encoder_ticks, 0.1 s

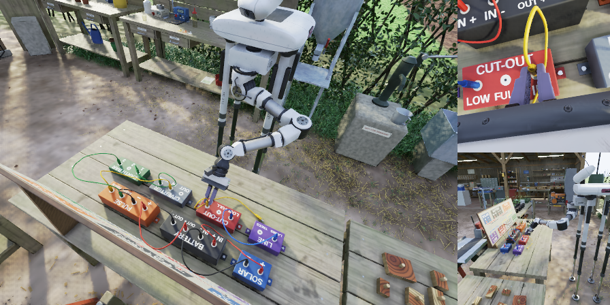R joints -75 86 102 122 -43 -57 -61, 780 96 75, 67 0 -74, 0 -100 -1, 12. Torso joints 669. Base. Camera 1208 311 854, -67 -24 -71, -42 90 9
1197,3025,3208,3435,1555,1397,1349,12,669,0,0,2048

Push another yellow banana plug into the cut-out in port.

1198,3020,3213,3431,1559,1399,1350,0,669,0,0,2048
